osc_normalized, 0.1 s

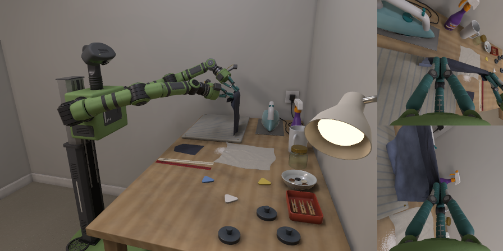R 688 263 246, 74 62 -28, 16 25 96, 4. L 695 464 250, 75 -22 -63, 41 -60 69, 4. Camera 893 -1067 495, -30 91 -29, 95 31 -3

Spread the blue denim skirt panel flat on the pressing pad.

[-0.102, 0.001, -0.025, -0.078, 0.093, -0.006, 0.97, -0.100, 0.001, -0.025, -0.006, 0.074, -0.031, 0.96]
